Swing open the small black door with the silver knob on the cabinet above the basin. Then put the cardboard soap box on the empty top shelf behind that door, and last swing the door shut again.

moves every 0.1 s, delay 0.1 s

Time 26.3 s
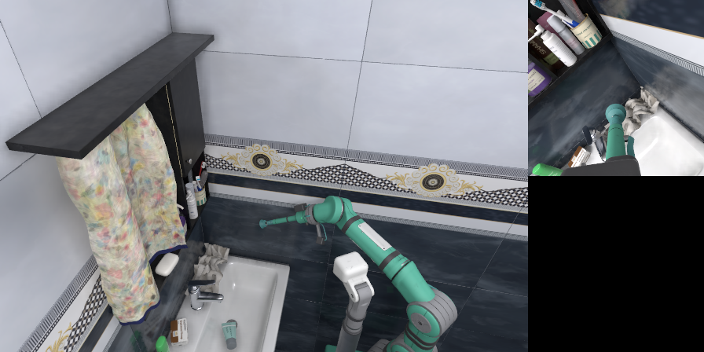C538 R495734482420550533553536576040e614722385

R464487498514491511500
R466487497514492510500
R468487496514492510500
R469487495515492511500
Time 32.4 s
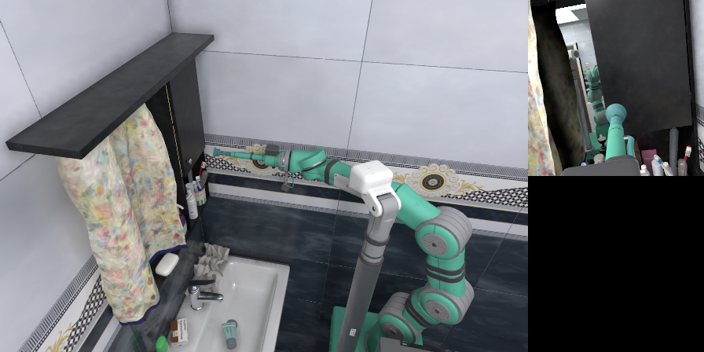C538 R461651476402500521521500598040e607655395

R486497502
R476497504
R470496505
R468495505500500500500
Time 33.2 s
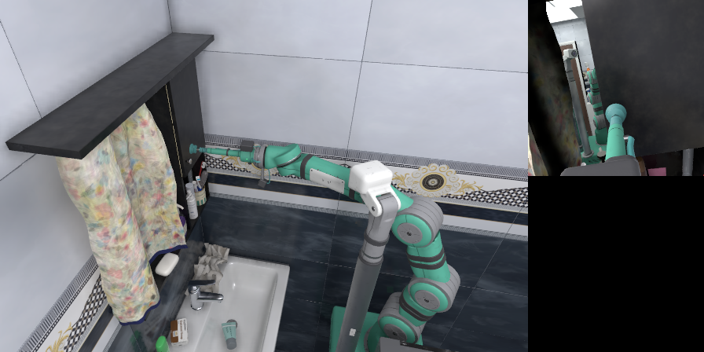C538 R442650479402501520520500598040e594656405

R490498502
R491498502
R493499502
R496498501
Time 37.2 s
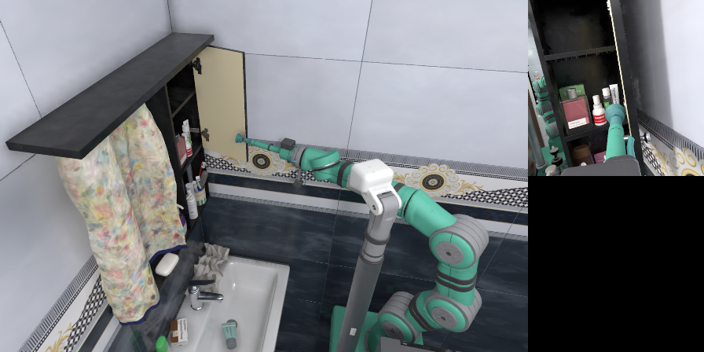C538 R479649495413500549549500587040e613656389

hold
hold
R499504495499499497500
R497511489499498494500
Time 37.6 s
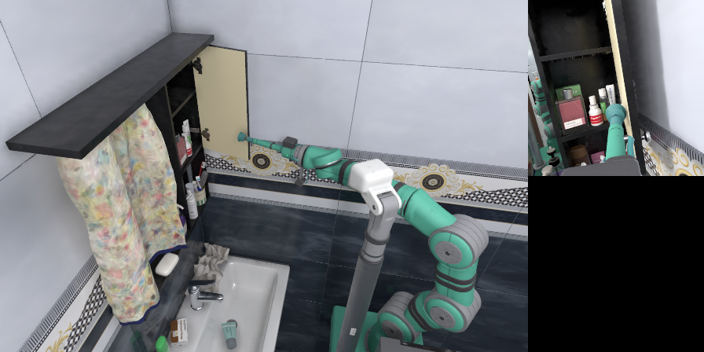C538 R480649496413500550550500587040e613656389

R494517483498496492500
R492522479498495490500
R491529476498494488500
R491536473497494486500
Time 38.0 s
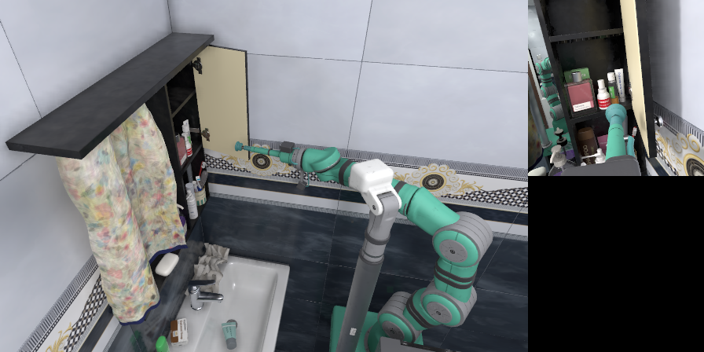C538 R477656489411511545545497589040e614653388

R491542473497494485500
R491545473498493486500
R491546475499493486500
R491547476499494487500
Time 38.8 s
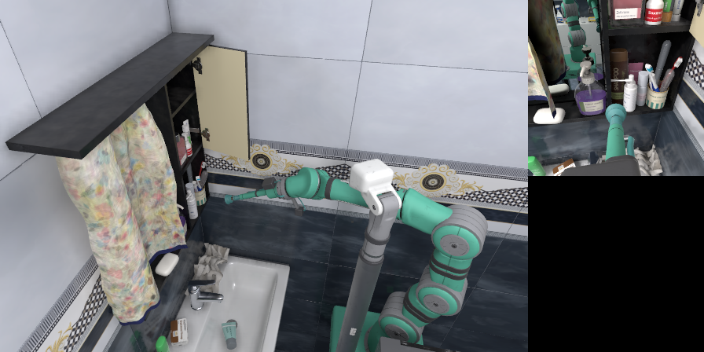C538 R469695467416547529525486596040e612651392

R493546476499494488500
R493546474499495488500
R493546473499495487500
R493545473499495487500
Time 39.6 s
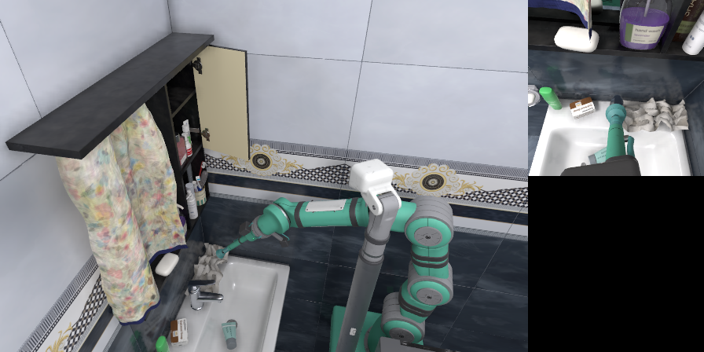C538 R462736444437576516504482598040e597651400

R493545472499495488500
R493544472499495488500
R491545474499495488500
R489546477499495489500
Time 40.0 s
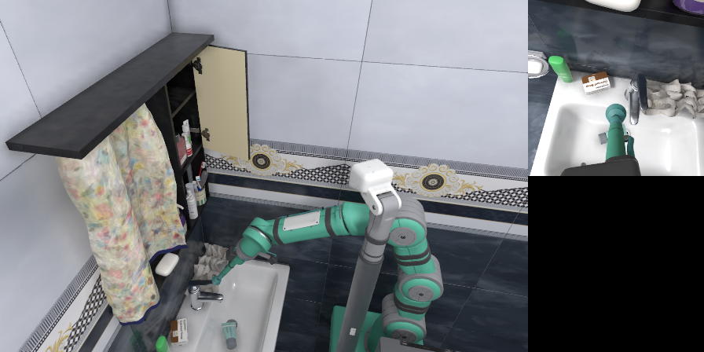C538 R458757432451587511493483598040e582654402

R485546481499495489500
R481546485498496490500
R477545489498497492500
R474544494499497493500
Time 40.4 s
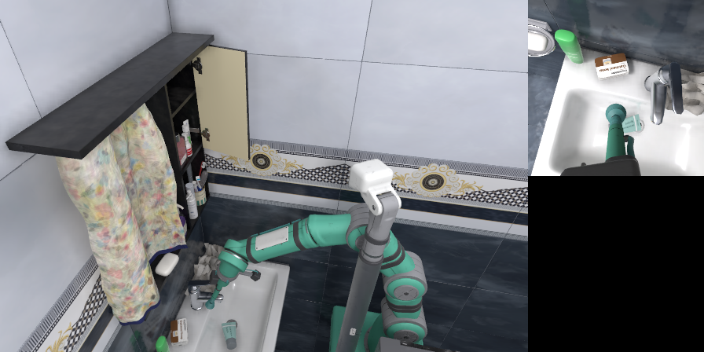C538 R451777423467594507484487598040e561661404

R473541497499497494500
R474537499499498495500
R479529500500499497500
R486520500500499498500
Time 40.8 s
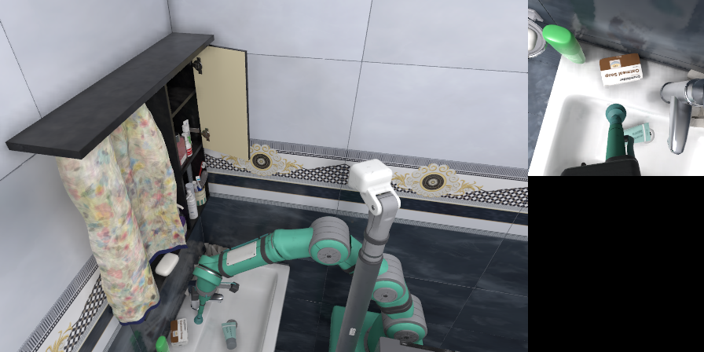C538 R439796421477597505479490597040e541675406

R492510500
hold
hold
hold
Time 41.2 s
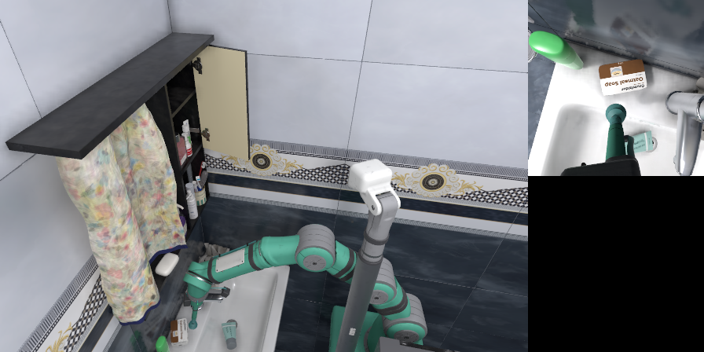C538 R435802421479598505478491597040e534681406

hold
R494504502
R486510504
R478517506500499501500
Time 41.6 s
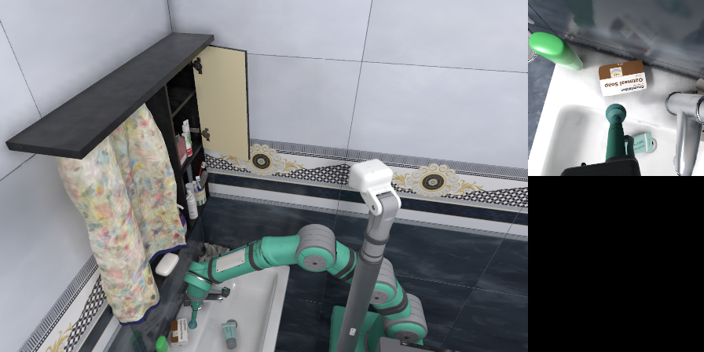C538 R434803421479598505478491597040e534682407

R474519506
R479518505
R487515503500500501460
R494513502
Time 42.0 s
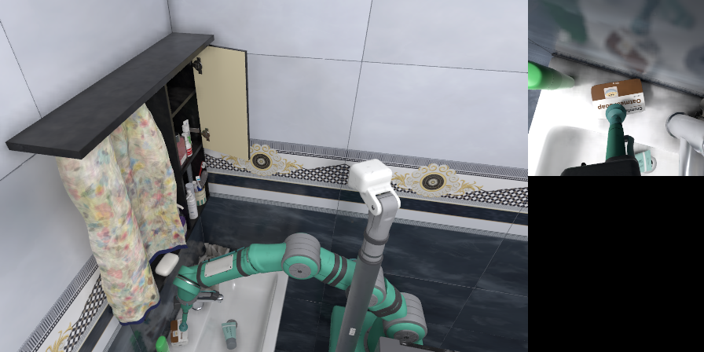C538 R424811424479598504477491597040e525693408

R497513501
R499513500
R499511500
R501507500
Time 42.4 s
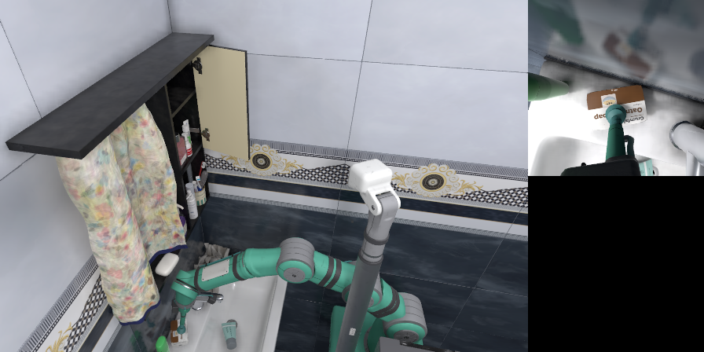C538 R421817424478597504477491597000e522697409

hold
hold
R505497500
R509488499
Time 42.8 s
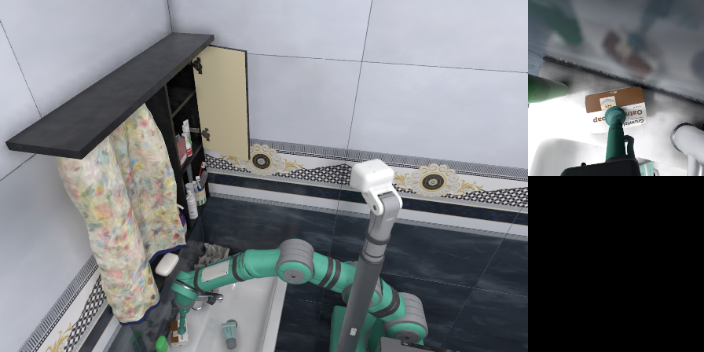C538 R421818424478598504477491597000e521698409

R512476498501500502500
R515469496501501502500
R521465495500501503500
R527462495500501503500
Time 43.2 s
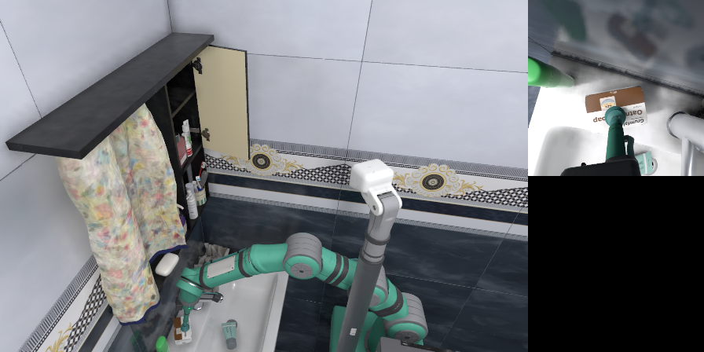C538 R426810423477597505478490597000e527690408

R531460495501501504500
R532460494501501504500
R533458494500501504500
R533457495500502505500
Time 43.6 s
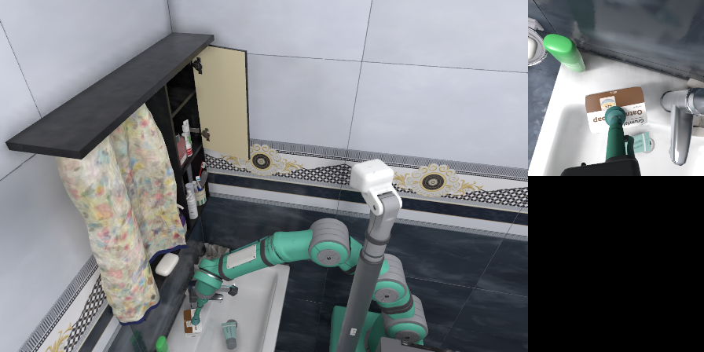C538 R439793420470595506480487597000e544673405

R530455500501503507500
R527453504501503508500
R522452510501503509500
R517452516501503510500
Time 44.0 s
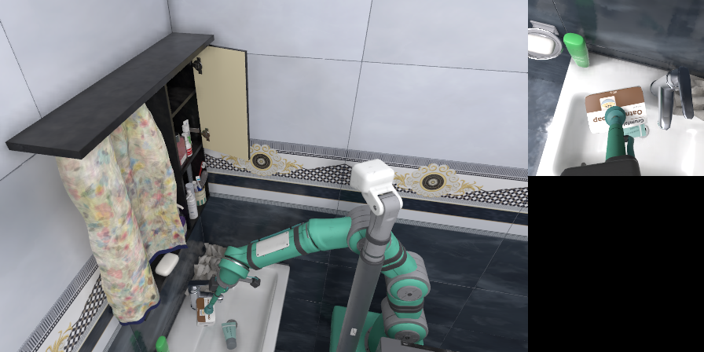C538 R452774420460591508485485598000e567659402

R512452521501504510500
R508452524501505511500
R506452525501505512500
R506451526502505513500
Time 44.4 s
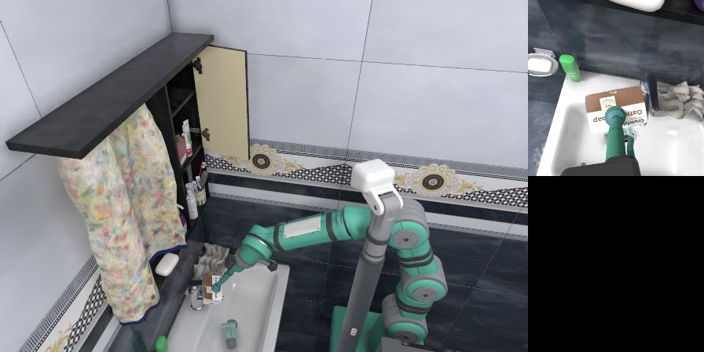C538 R458753428447584512493482598000e586653401

R506452526502505513500
R505452525502505512500
R505453525501504512500
R505452525501504512500
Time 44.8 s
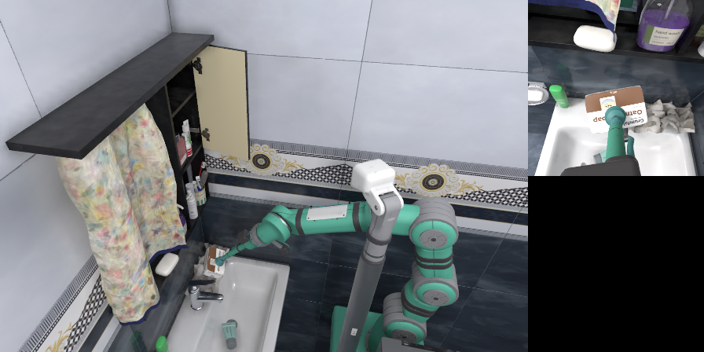C538 R461731439433572517504480598000e601651398

R505451525502505513500
R505451524502504513500
R504451523501503512500
R502450522500503512500
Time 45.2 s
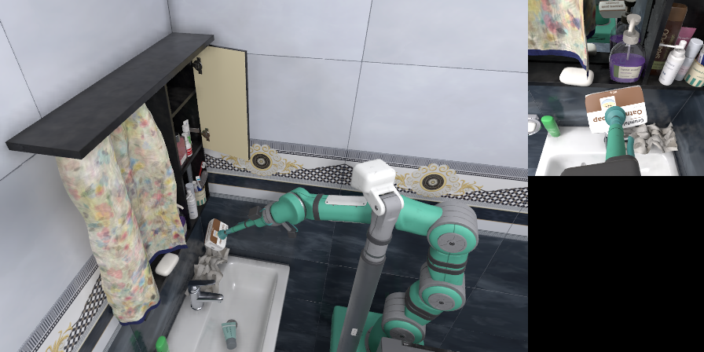C538 R464710449422559522513480597000e610651394

R501449520500503512500
R501449519501502512500
R501449519501502512500
R501449519500502512500
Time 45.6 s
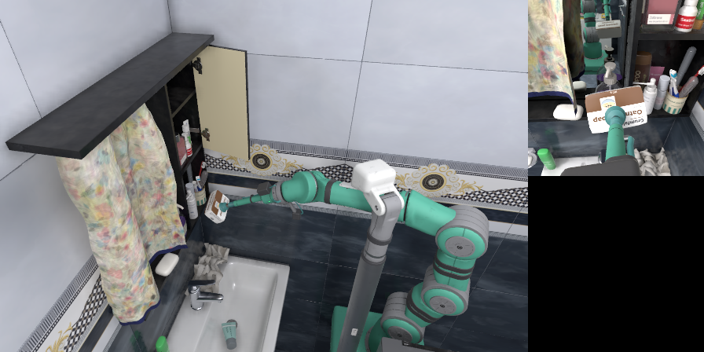C538 R466688458414544525519483597000e614651392

R501449519500502512500
R500449519500502512500
R500448518500502512500
R501448519501502512500
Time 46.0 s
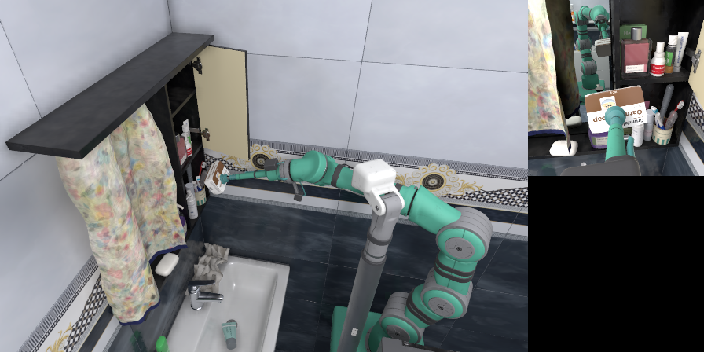C538 R467665466408530527524487596000e614651390

R501448519501502512500
R499449519500502512500
R497449519500502513500
R494450520501502513500
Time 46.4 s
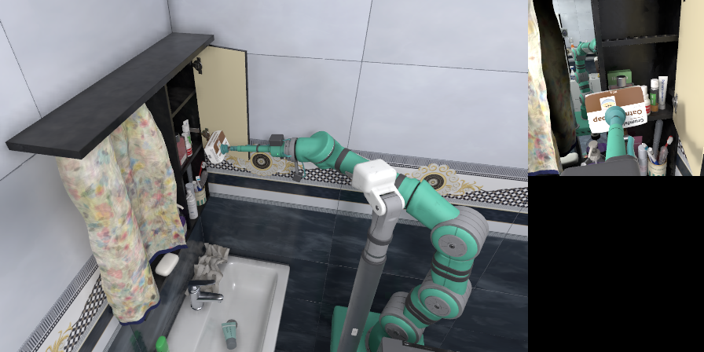C538 R467643474405514529528492596000e611651392

R489451522501503513500
R484453523501503513500
R481458522501502512500
R480465520501502511500
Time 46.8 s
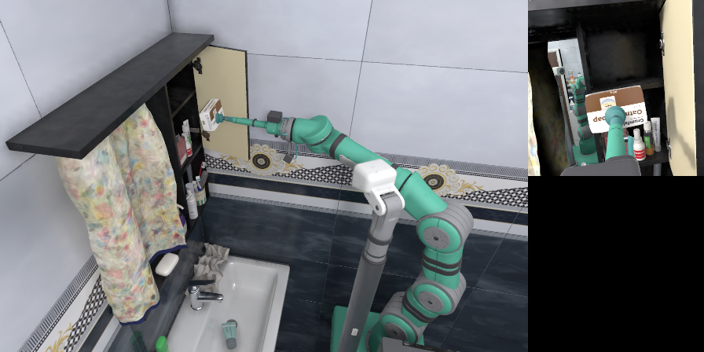C538 R464621483405497532532497595000e604651398

R483474516501502509500
R487483510501501506500
R493490504501501504500
hold
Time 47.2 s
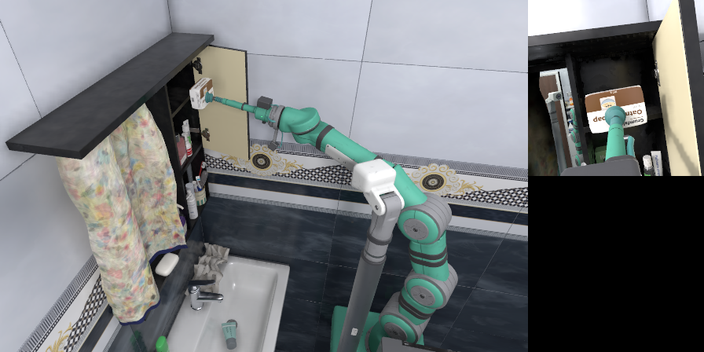C538 R457610490407486534534500594000e596652405

hold
Re502492499
Re502492499
R498499501
R495499503
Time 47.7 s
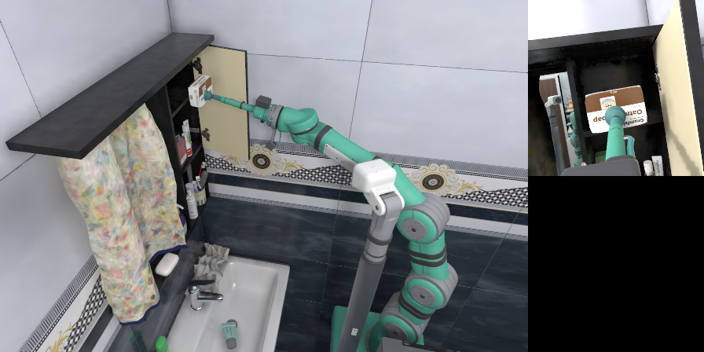C538 R456609490407484534535500594000e596652405

R489500505
R479501508500500500500
R470501510
R466501512
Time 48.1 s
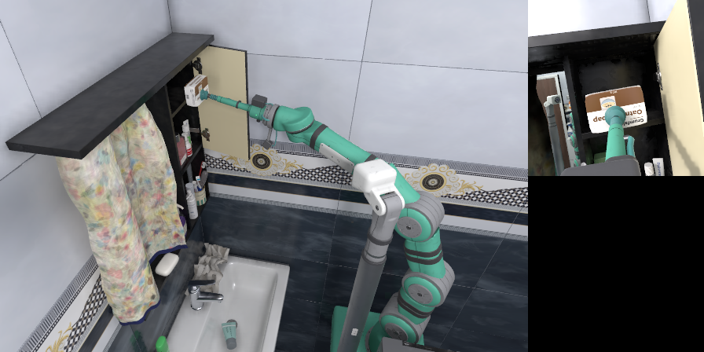C538 R452609491407485534535500594000e592653408

R466501512
R470501511
R473502509
R478503507
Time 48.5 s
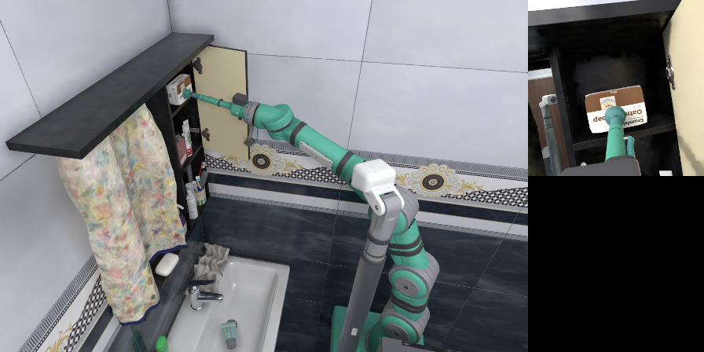C538 R438610496407485534535500594000e580655416

R484504505
R491505503
R495507502
R497505501
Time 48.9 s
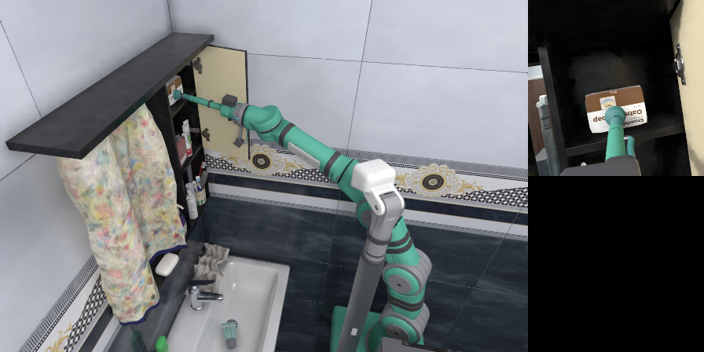C538 R432613498407485534535500594000e575658419

hold
hold
R497502501500500499530
hold
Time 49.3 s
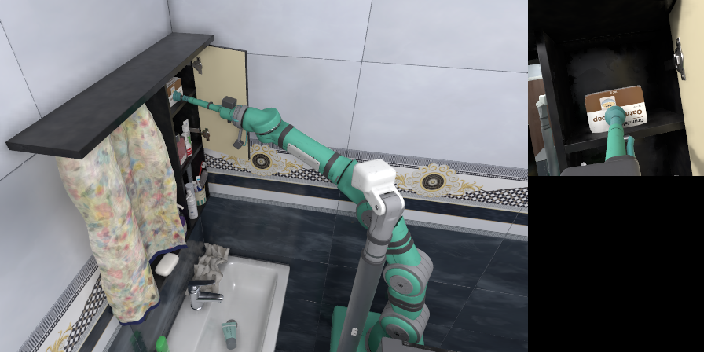C538 R432614498407484534535500594000e575658419

hold
hold
hold
hold
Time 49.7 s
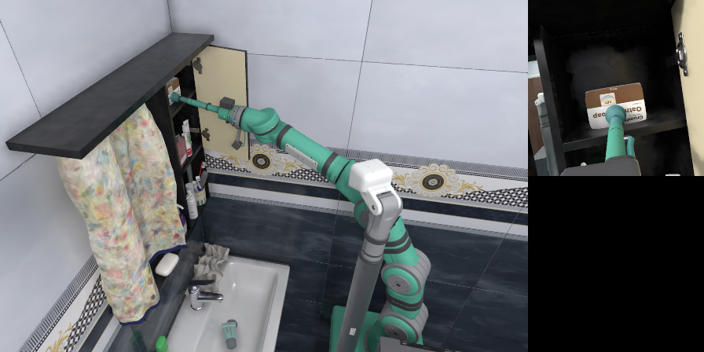C538 R430615499407485534535500594040e575658419

R504498499
R510499497
R518501494
R529503490
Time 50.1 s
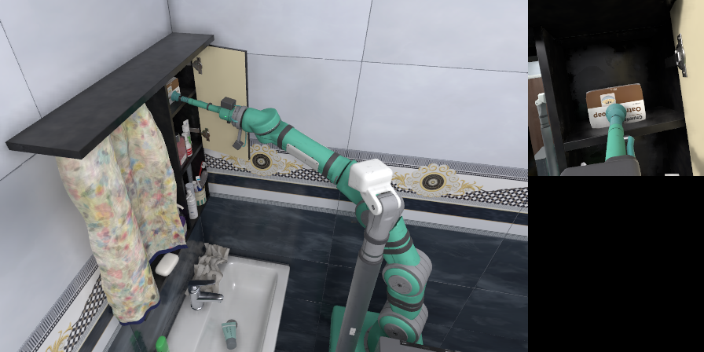C538 R432615498407485534535500594040e576657418

R538504488
R544505486500501499500e538490473
R547508487499502497500
R549508487498503497500
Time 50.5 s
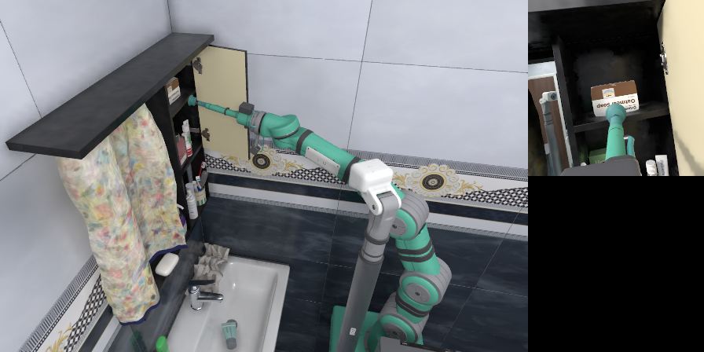C538 R447617493408485535535499594040e590655409

R550509488498504497500
R551508489498504496500
R551508489498504496500
R547508490498504496500
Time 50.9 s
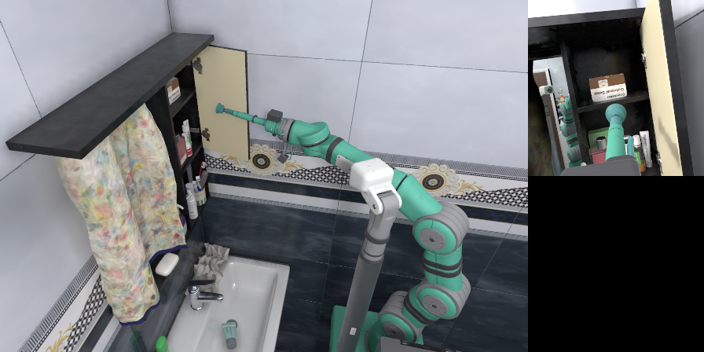C538 R468620488409489540540500592040e607653395

R542507491498503497500
R532505493499502498500
R522504496499502498500
R511502499
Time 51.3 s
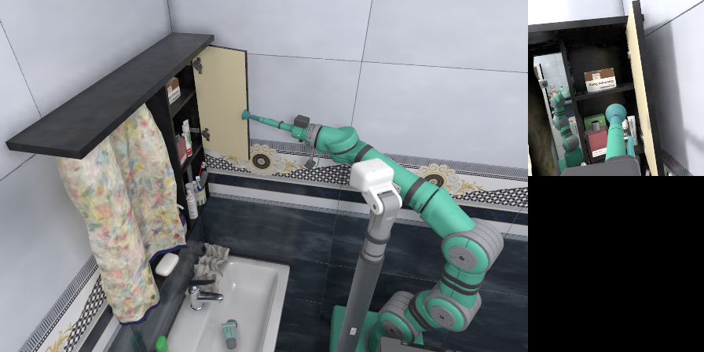C538 R486623484411493544544500590040e618654383

R505500500
hold
hold
R504499507500501499500
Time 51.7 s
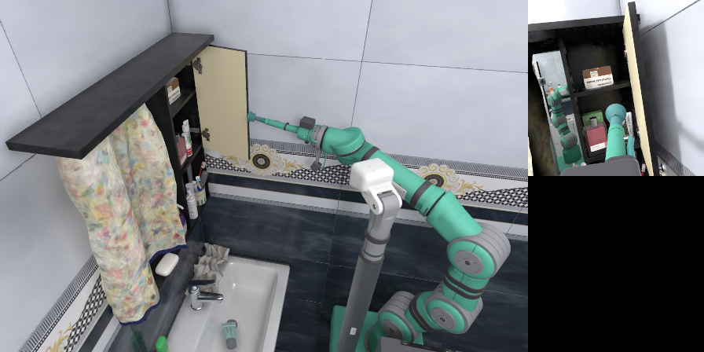C538 R489624483411495545545500589040e620654381

R508499516499502498500
R512499526499503497500
R514499533498503497500
R512499536499503498500
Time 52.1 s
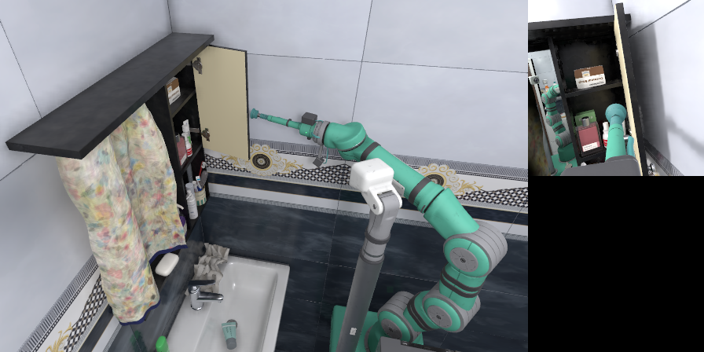C538 R492624490412498547547500588040e617653382

R507500536499502499500
R496500531
R485499523
R477499510
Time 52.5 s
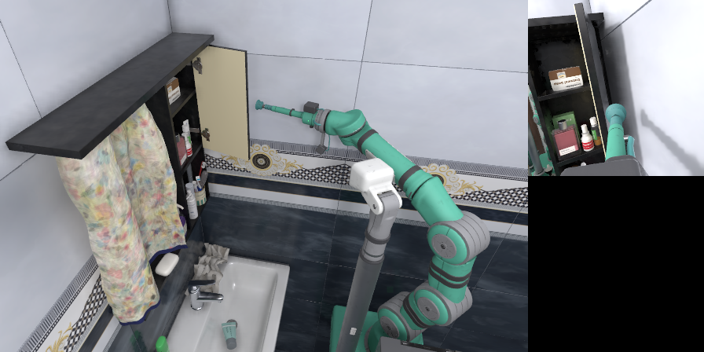C538 R494624505413501549549500587040e610651389

R473498497501499501500
R475498482501496501500
R479499471500495500500
R480499466500494500500
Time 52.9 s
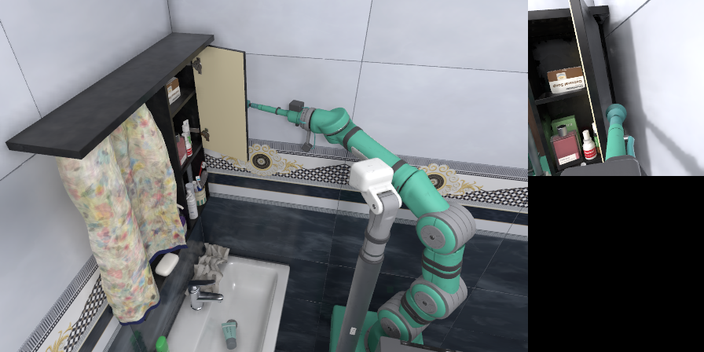C538 R483624504412500547547500588040e606651395

R477498467500493500500
R473499471500493500500
R470499474500493500500
R468499478500493500500
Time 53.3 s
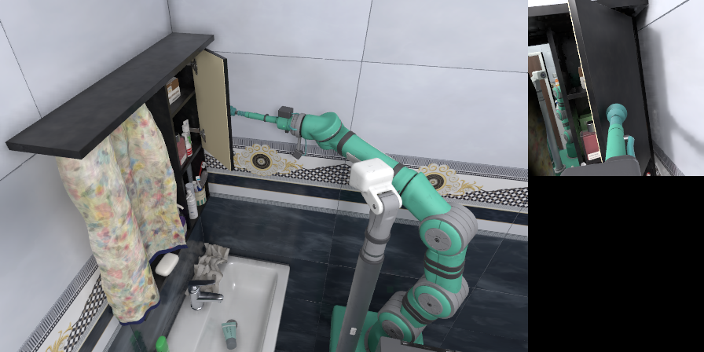C538 R472624490408500539539500592040e607651395

R466500482500494500500
R463500486500494500500
R463499489500493501500
R466499494500494501500
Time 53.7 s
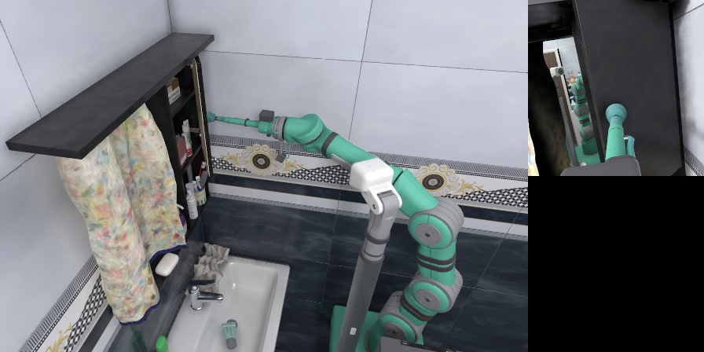C538 R457624482405501531531500595040e601651400

R471499497500495501500
R478498499500496500500
R485498500
R489498500500498501500
